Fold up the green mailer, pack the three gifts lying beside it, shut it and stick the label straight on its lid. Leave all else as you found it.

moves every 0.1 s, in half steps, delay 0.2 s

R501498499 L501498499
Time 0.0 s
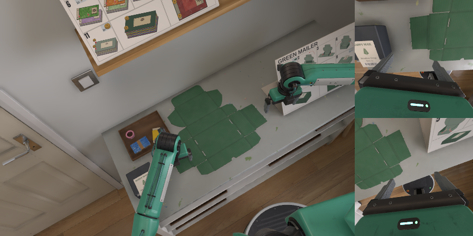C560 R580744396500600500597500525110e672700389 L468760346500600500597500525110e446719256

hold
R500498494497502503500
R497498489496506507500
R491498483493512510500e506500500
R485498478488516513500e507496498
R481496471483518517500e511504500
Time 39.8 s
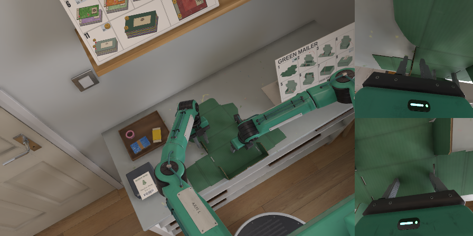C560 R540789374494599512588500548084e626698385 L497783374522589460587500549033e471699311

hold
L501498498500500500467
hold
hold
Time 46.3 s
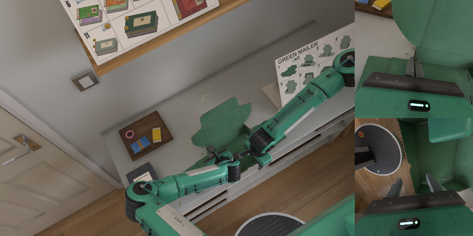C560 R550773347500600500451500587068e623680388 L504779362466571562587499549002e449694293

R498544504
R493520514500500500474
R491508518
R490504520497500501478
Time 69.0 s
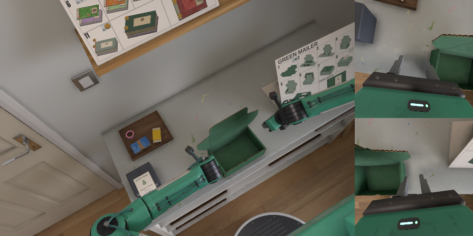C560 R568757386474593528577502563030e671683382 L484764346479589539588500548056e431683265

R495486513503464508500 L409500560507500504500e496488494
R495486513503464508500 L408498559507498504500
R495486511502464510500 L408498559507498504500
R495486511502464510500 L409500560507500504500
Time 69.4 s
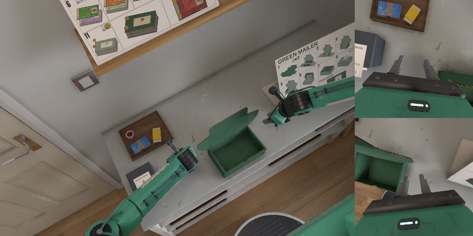C560 R567755390462590520557505582030e677679380 L464764359476587543587500548056e430680263

R495486511503464508500 L409500560507500504500e506496519
R495488511503464508500 L412500559507500504500
R496488512503464508500 L411498560506500505500
R497486510503464508500 L409498560506500505500
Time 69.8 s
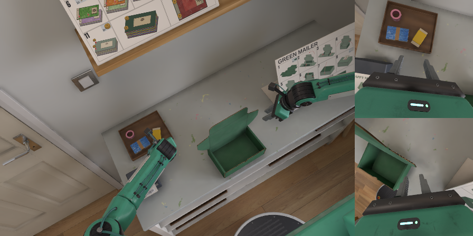C560 R566752392452587509531507595030e680677379 L444764372474585547587500549056e431679265

R495486509504464509500 L410498558507500504500e516506539
R495486509504464511500 L412500559505500503500
R497486510502462510500 L411498560507500504500
R497486510503462508500 L415500558507500504500
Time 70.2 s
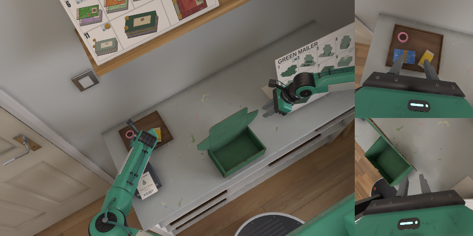C560 R565749395446584497504506600030e682677378 L423764386472582550587500549056e434681272

R497488510503464508500e486508506 L424520549505500503500
R497486510503464508500e486510506 L440536539505500503500
R497486510503462508500e483514507 L467544521
R498488508503464508500e480514508 L493538505
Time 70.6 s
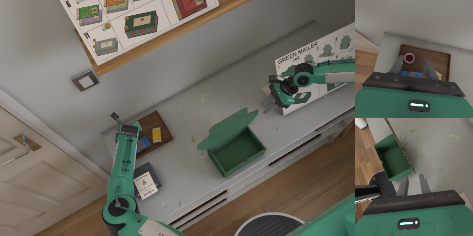C560 R564747398443581483476504597030e681679378 L406768397471579553588499548056e441688283

R499488506503470508500e480512508 L504522497
R500490504504476506500e483510507
R499494502503486504500e486506506
R500496500
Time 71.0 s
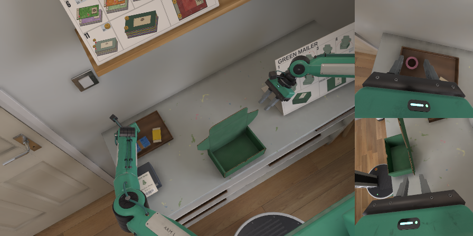C560 R564745400444578471454500589030e678681379 L405774398470579554587500548056e443692285

hold
R501498498500500500500
hold
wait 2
R504500497 L503498495
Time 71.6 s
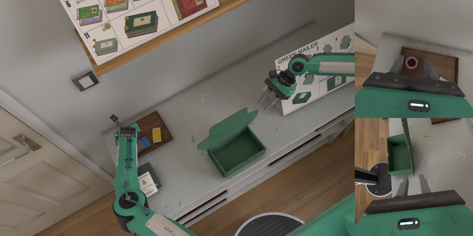C560 R564744400445578470452500588030e677681380 L405774398470579554587500548056e443692286

hold
L500496496
hold
hold
hold
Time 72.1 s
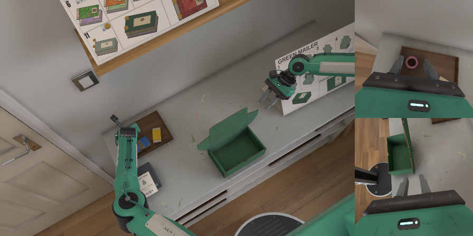C560 R564745400445578470452500588030e677681380 L405774398470579554587500548056e443692285

L501510498
L501526498
L502544501
L499550502
L502542501
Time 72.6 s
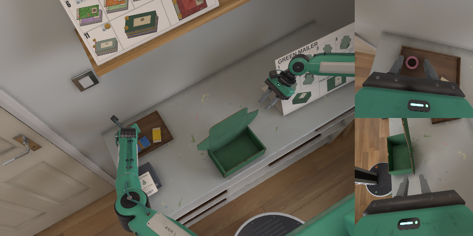C560 R564745400445578470452500588030e677681380 L404778398471579554587500548056e446696288

L502528496
L503512495
hold
hold
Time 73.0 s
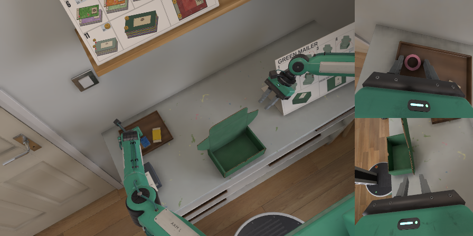C560 R564745400445578470452500588030e677681380 L404787399471579554587500549056e451702290

hold
L502496496499500502493
hold
hold
L503498495500500500493
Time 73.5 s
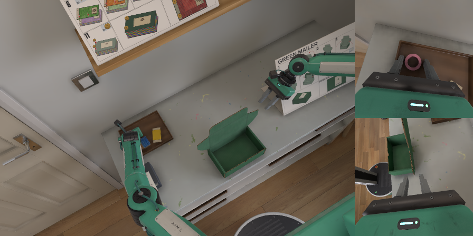C560 R564745400445578470452500588030e677681380 L404787399470579553588500548049e451702291

hold
L502498496500500500493
hold
L503498495500500500493
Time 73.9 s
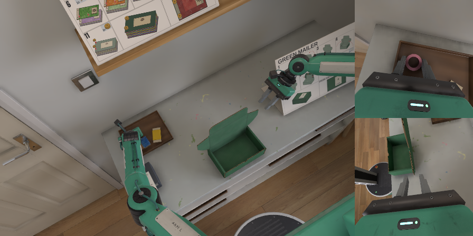C560 R564745400445578470452500588030e677681380 L404787399470579553588501548043e451702291

hold
hold
L502480496
L504460497e485472495
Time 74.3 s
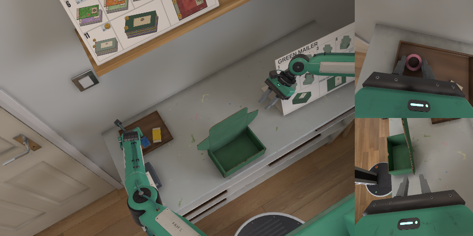C560 R564745400445578470452500588030e677681380 L404787399470579553588501548042e451702291

L510432494e467448486
L520416483
L547430465497500496500
L574458448496500496500
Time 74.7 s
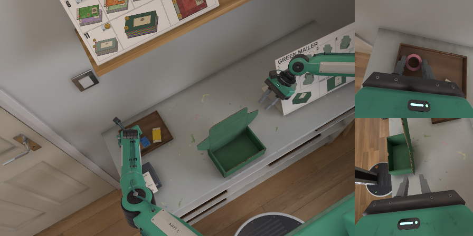C560 R564745400445578470452500588030e677681380 L405777398470579553587501549042e443691285

L587478439495500497500
L590488438493500496500e475476461
L591492439494500495500e480480463
R501498498 L592490437494500495500e484486470
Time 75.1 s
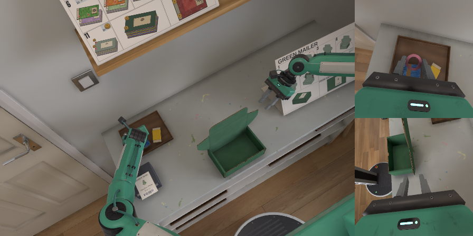C560 R564744400445578470452500588030e677681380 L421769387471581551587501549042e434683273

L591490436493500496500
L592490437493500496500
L592490437493500496500
L590492438495500497500e495494488
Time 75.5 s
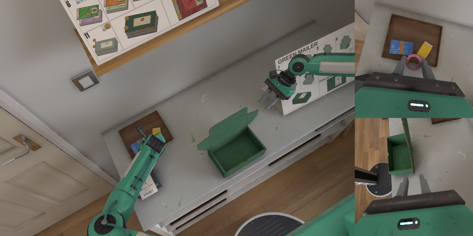C560 R564744400445578470452500588030e677681380 L441767374473584547587500549042e431680266

L592492439495502497500
L592490439493500496500
L592490437493500496500
L592490437493500496500e502504505
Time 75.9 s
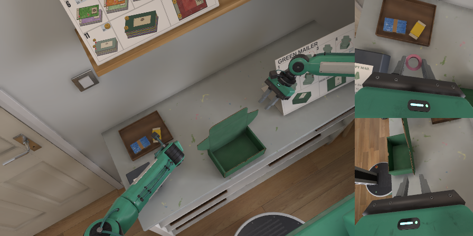C560 R564745400445578470452500588030e677681380 L460765361475586544588500548042e430680263

L592490439493500496500e505500516
L594490442495500497500e507506521
L597492455495500497500e517518538
L605494470495500497500e527520558
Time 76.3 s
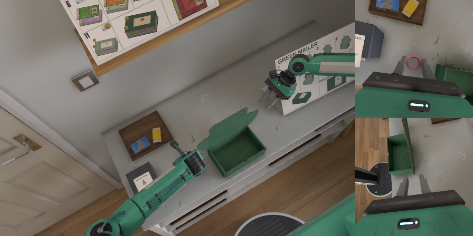C560 R564744400445578470452500588030e677681380 L480763348477589540587500549042e431681265

L604496494496500498500e541520579
L602498516e550522588
L603500532498500499500e560524593
L597498542e567522590
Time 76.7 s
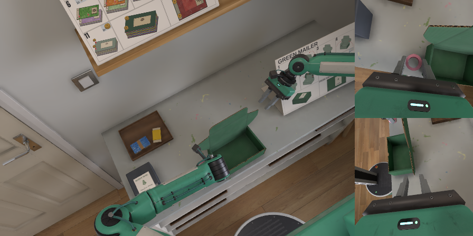C560 R564744400445578470452500588030e677681380 L503762344479590537587500549042e439686281

L597500547e571520585
L593500547501502498500e574520575
L595500548e578518571
L591500546e582520564
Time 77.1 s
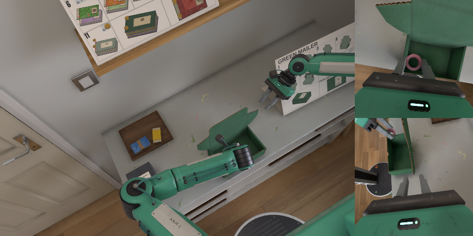C560 R564745400445578470452500588030e677681380 L524762354479591536587501549042e455690300

L587504546e581518557
L575512538e573518546
L546522521e546520523
L515528505e520520505
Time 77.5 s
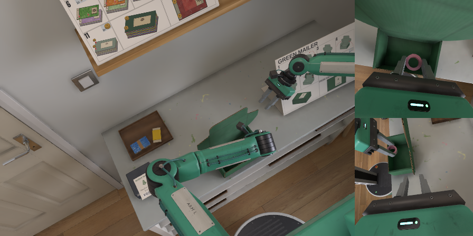C560 R564745400445578470452500588030e677681380 L544763365479591536588501548042e472694313

L499518497
L496506496
hold
hold
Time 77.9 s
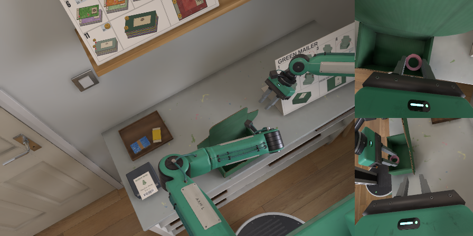C560 R564745400445578470452500588030e677681380 L548768367480591537588500548042e474697314

hold
hold
hold
L496498498
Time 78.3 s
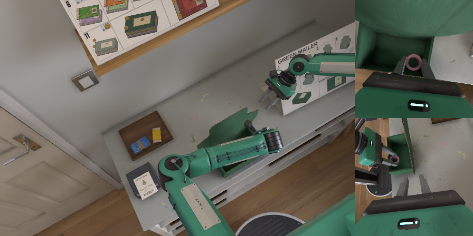C560 R564745400445578470452500588030e677681380 L548768367480591537588500548042e474697314

hold
hold
hold
L499510497
L499524497
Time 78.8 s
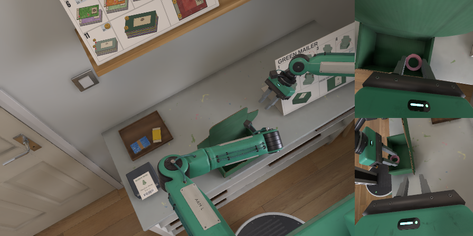C560 R564745400445578470452500588030e677681380 L547768367480591537588500548042e474697313

L500546496
L500560496e512532495
L497564496e513530496
L499552497
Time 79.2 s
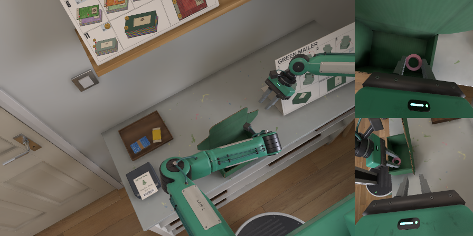C560 R564745400445578470452500588030e677681380 L547778367480591537588500548042e476702312

L500538496
L499522497
L499510497
L499504497500500500510
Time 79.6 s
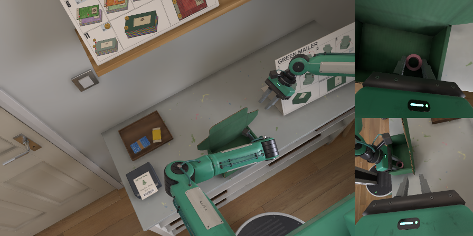C560 R564744400445578470452500588030e677681380 L547787367480591537588500548043e477707311

hold
hold
hold
hold
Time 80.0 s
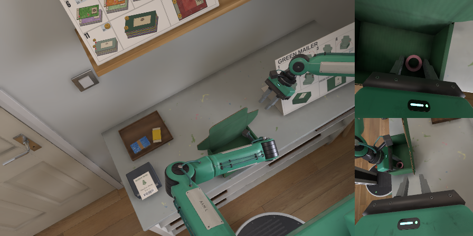C560 R564745400445578470452500588030e677681380 L547788367480591537588500548053e478707311

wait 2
L499482497
L499462497
L499434497e490462511
L499412497e485448512
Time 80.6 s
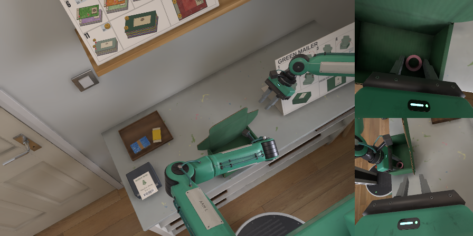C560 R564745400445578470452500588030e677681380 L547785367480591537588500548053e476705311

L491402495e479448507
L479408487498500499500e468452497
L451440473495500497500e446466475
L421476458491500495500e426480451
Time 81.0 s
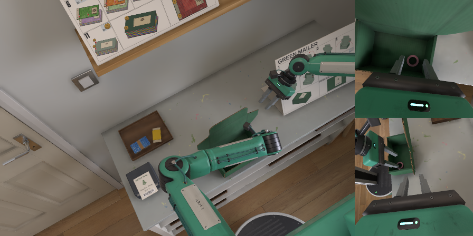C560 R564745400445578470452500588030e677681380 L546767366480591537588500548053e471694312

L407498449489500495500e417484438
L405504448489500495500e421486431
L407506449489498495500e423486425
L407506449491498495500e430486422
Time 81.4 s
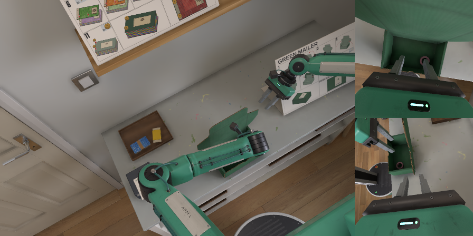C560 R564745400445578470452500588030e677681380 L529762357483594531588500548053e454690299

L407506449489500495500e434486417
L406504450489502495503e440482416
L404504465491502495500e448478420
L402504486493504496500
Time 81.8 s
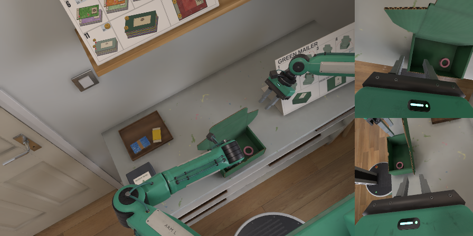C560 R564745400445578470452500588030e677681380 L509763346487596524588500548054e439686281

L404502517495508497500
L409502542496512498500
L420500560497514501500
L425500569499516502503e505490516
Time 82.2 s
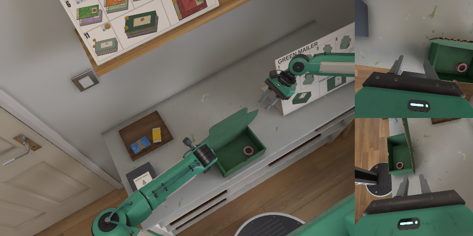C560 R564744400445578470452500588030e677681380 L488764346491598520590500544056e433682269

L429500574500516500500e510492525
L430498572500514500500e512496526
L427498573502516501500e515500532
L427500573502516501500
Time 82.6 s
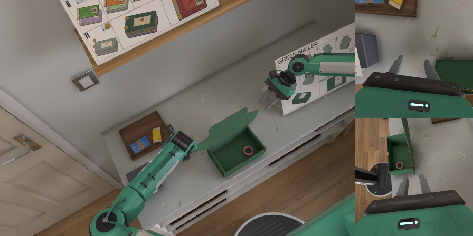C560 R564745400445578470452500588030e677681380 L471765362493598519594500533059e434681273

L430500572500516500500
L430498572500516500500
L430500572502514501500
L431504570502514501503e543518562
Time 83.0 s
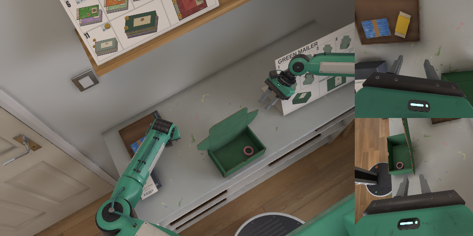C560 R564744400445578470452500588030e677681380 L455765378496598519598500521059e438683281

L442520558502512501500
L455538545502510501500
L475544523
L493536505
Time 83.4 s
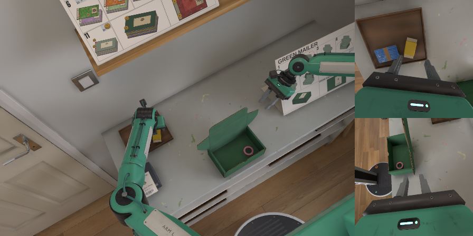C560 R564745400445578470452500588030e677681380 L441768392498598520599499511062e447688292

L502520496501500503500
hold
hold
hold
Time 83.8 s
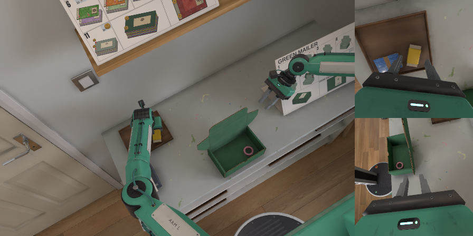C560 R564744400445578470452500588030e677681380 L439774395498598520600500510062e450691294

hold
hold
hold
L502498496
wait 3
L500512496
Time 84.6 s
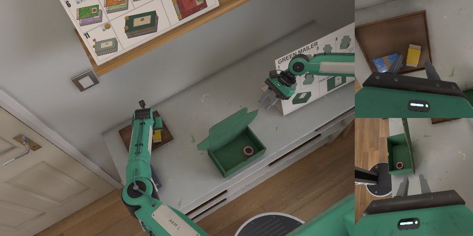C560 R564745400445578470452500588030e677681380 L439775395498598521600500510062e450691294

L500528496
L502542496
L501548498
L502544496
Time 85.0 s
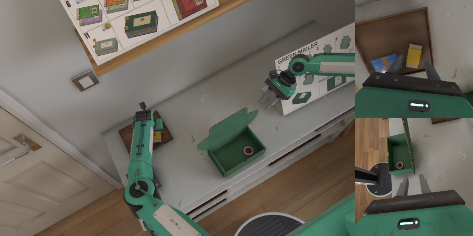C560 R564744400445578470452500588030e677681380 L439780394498598520600500510062e452695295

L500528496
L500512496
hold
hold
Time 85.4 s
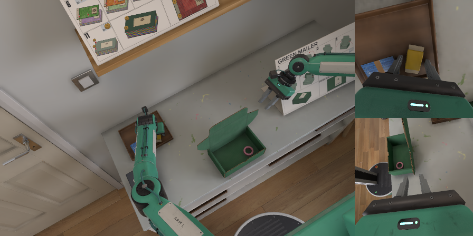C560 R564745400445578470452500588030e677681380 L439788394498598520600500510062e455699297

L501498498500500500493
hold
L502498496500500500493
hold
L500496496500500500493
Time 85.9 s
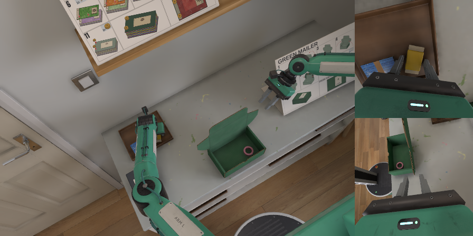C560 R564745400445578470452500588030e677681380 L439788395498598520600500510048e455699297

hold
L501498498500500500493
L501498498
L502498496500500500493
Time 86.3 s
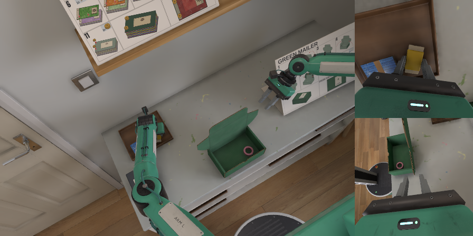C560 R564745400445578470452500588030e677681380 L439788394498598520600500510042e455699297

hold
hold
hold
L499480497e500486504
L502460496
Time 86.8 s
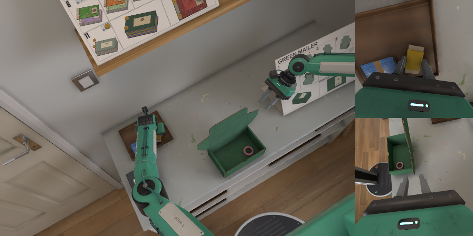C560 R564745400445578470452500588030e677681380 L439788394498598520600500510042e455699297

L506432492
L516416481500498500500
L537428458501492498500
L562456435501486498500e451460446
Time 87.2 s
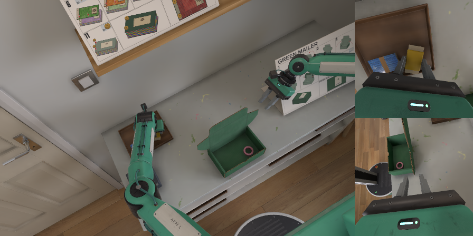C560 R564745400445578470452500588030e677681380 L440775393497598520599501510042e448691292

L572476424500484500500e459468448
L576484420498484499500e467476454
L576488420498484499500
L576488420498484499500
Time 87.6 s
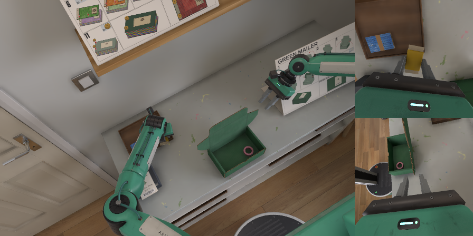C560 R564745400445578470452500588030e677681380 L455768378495598521598501521042e438683280

L576486420499484497500
L575488422499484497500e488492476
L575488422500484500500
L577488423500484500500
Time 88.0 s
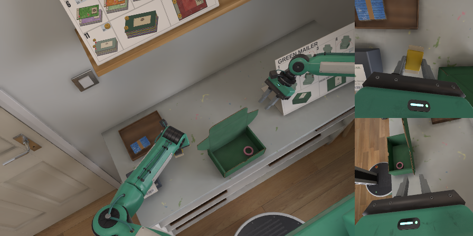C560 R564744400445578470452500588030e677681380 L472765361493598520594500533042e433681272

L583488425498484499500
L583488437498486499500
L595490463500488500500e521510542
L601494495500490500500e536512570
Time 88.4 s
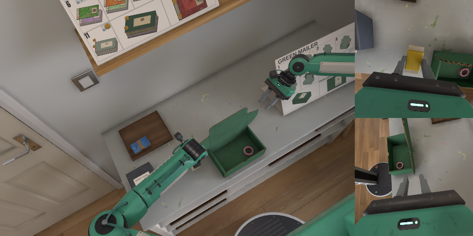C560 R564744400445578470452500588030e677681380 L489763346491598519590500544042e433682270

L600498528e552514589
L591502550
L583506558
L570512551
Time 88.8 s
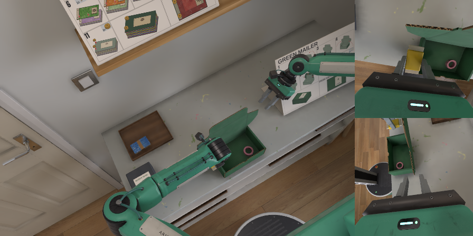C560 R564745400445578470452500588030e677681380 L510763351490598518588500548042e443685287

L541522530
L513528509
L499520497e505508503
L497506496
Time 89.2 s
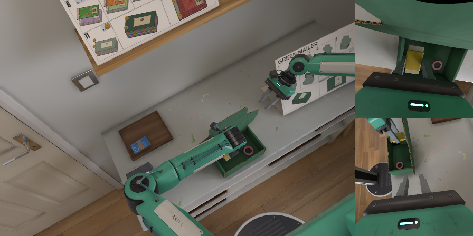C560 R564745400445578470452500588030e677681380 L520768358490598518588500548042e451690297

hold
hold
L498510499
L498526499
